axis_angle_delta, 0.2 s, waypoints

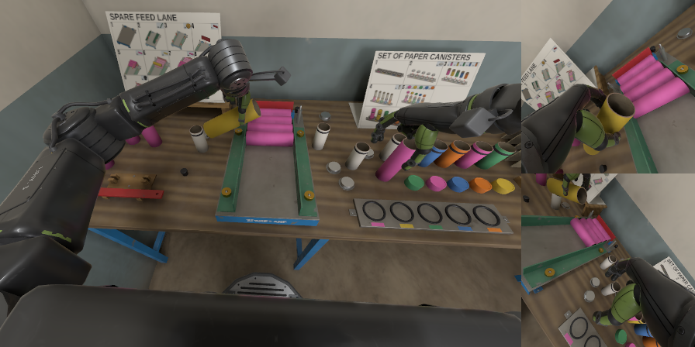R 392 -270 293, 0 0 -100, 91 41 0, 70, tips 15 4 124, 24 89 125, 6 90 125, -10 40 66, -21 39 59. L 563 81 243, 3 6 -100, -100 -8 -3, 47, tips 15 -15 124, 24 -77 125, 6 -78 125, -10 -43 56, -22 -42 51. Base. Head 3 55. Camera 95 2 608, 57 3 -82, 5 -100 0

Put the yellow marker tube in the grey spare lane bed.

right position: 0.0 0.0 0.0; gripper: 7.1; thumb: 0.0 0.0 0.0; index: 0.0 0.1 0.0; middle: 0.0 0.0 0.0; ring: 0.0 0.0 0.0; little: 0.0 0.0 0.0
left position: -0.4 -5.0 -1.6; rotation: 0.96 -0.28 0.00 9.1; gripper: 3.3; thumb: 0.1 -1.7 -0.3; index: -0.1 1.0 -0.2; middle: 0.0 0.9 -0.2; ring: 0.0 0.0 0.0; little: 0.0 0.0 0.0
base: 0.0 0.0 0.0
